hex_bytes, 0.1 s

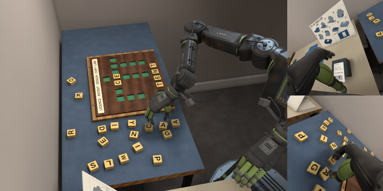R 68 948 798, 0 100 0, -97 0 -26, 42, tips 15 18 124, 23 75 125, 6 75 125, -10 40 66, -22 39 59. L 330 794 476, -1 100 0, 85 1 53, 96, tips 15 12 123, 21 -106 124, 4 -106 125, -13 -107 122, -28 -104 102. Base. Camera 1016, 0 71 70, 100 0 0

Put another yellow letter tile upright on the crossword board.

8A578C83380080080090E800800800800800800800800800800800800800800800800800800800800800000800800800800800800800800800800800800800800800800800800
